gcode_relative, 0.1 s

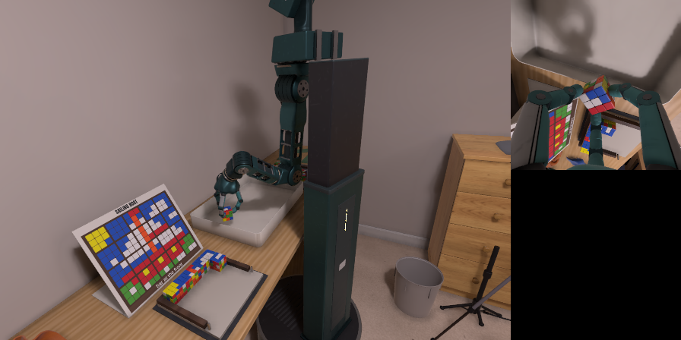R 184 294 915, 11 12 -99, -99 -7 -12, 45, tips 0 -31 152, 26 15 152, -26 15 152. Base. Camera -584 768 1443, 71 -60 -38, -66 -75 -7

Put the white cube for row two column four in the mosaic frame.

G91 G1 X-18.7 Y20.0 Z0.0 A-0.1 B0.1 C5.3 S29.9
